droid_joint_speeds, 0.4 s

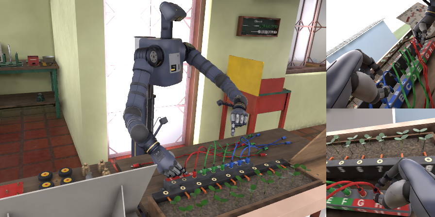R joints 11 32 40 72 60 -64 6, 529 -580 71, 46 56 -69, 77 -64 -1, 4, tips 12 30 125, 17 53 126, 6 45 64, -10 42 57, -22 41 52. L joints 62 -4 -76 52 123 -22 -68, 599 -255 143, 17 -60 -78, -21 75 -62, 15, tips 15 -26 124, 15 -68 125, 7 -44 74, -10 -40 66, -22 -39 60. Torso joints 719. Base. Camera 919 -1349 611, -51 80 -32, 83 55 4

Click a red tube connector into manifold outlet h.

[0.04, 0.00, 0.02, -0.14, 0.08, 0.01, -0.08, 1.00, 0.000, 0.000, 0.000, 0.000, 0.000, 0.000, 0.000, 0.000, -0.003, 0.000, 0.000, -0.004, 0.000, 0.000, 0.000, 0.00, 0.00, 0.00, 0.00, 0.00, 0.00, 0.00, 0.84, 0.000, 0.000, 0.000, 0.000, 0.000, 0.000, 0.000, 0.000, 0.000, 0.000, 0.000, 0.000, 0.000, 0.000, 0.000, 0.000, 0.000, 0.000, 0.000]
